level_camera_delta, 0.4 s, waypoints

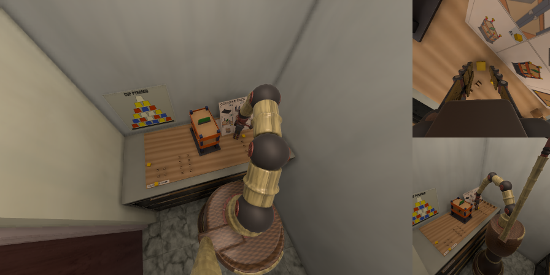R 264 995 644, -1 100 0, 44 0 90, 42. Base. Camera 1054, 0 85 53, 100 0 0

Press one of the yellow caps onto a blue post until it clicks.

R498500500 B500500500
